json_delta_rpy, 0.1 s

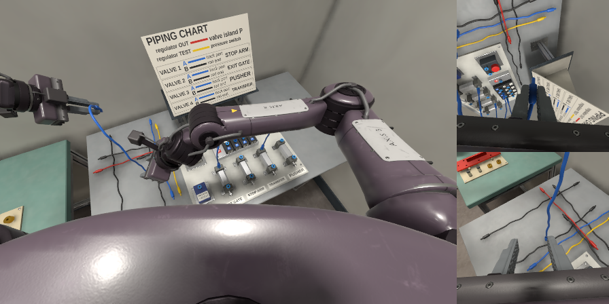R 311 249 1100, 7 72 -70, 100 -10 0, 43. L 469 414 1183, 47 -41 -78, 88 22 42, 11. Base. Head 0 62. Camera 119 4 1564, 47 0 -88, 0 -100 0

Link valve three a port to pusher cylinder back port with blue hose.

{"left": {"position": {"x": -3.5, "y": -5.4, "z": 10.8}, "rotation": {"roll": -2.4, "pitch": 0.5, "yaw": 1.4}, "grip": 0.00}}
